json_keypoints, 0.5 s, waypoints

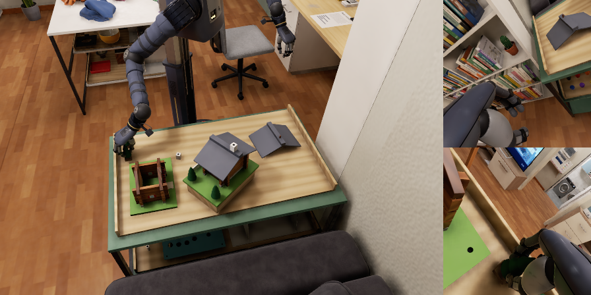R -40 -619 57, -11 -1 -99, -51 -86 7, 20, tips 15 29 124, 24 63 126, 7 65 125, -10 40 63, -21 39 57. L 419 220 217, 0 0 -100, -86 51 0, 24, tips 15 -27 124, 24 -66 125, 6 -66 125, -10 -40 66, -21 -39 60. Base. Camera 761 -1305 1144, -28 61 -74, 91 42 -1
{"right": {"points": [-27.0, -617.9, 176.2, -29.8, -602.3, 55.6, -50.4, -636.7, 58.3], "thumb": [14.6, 29.0, 124.2], "index": [23.9, 63.4, 125.7], "middle": [6.5, 64.9, 124.8], "ring": [-9.6, 40.3, 63.0], "little": [-21.1, 39.2, 57.1]}, "left": {"points": [418.8, 220.0, 336.9, 400.0, 231.2, 216.9, 437.8, 208.8, 216.9], "thumb": [14.7, -27.2, 124.2], "index": [23.8, -66.1, 125.1], "middle": [6.2, -66.0, 125.1], "ring": [-9.6, -39.9, 66.0], "little": [-21.4, -39.3, 59.6]}, "base": [0.0, 0.0, 0.000]}

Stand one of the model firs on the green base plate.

{"right": {"points": [-26.1, -617.8, 193.1, -32.0, -609.5, 72.9, -45.1, -630.9, 74.7], "thumb": [16.8, 48.1, 118.0], "index": [22.1, 50.5, 121.9], "middle": [5.5, 54.8, 121.9], "ring": [-9.6, 40.3, 58.6], "little": [-20.7, 39.6, 54.0]}, "left": {"points": [419.0, 219.4, 337.1, 400.2, 230.8, 217.1, 438.1, 208.3, 217.1], "thumb": [14.8, -27.5, 124.2], "ring": [-9.7, -39.9, 65.8], "little": [-20.9, -39.5, 59.0]}, "base": [0.1, -0.1, 0.000]}
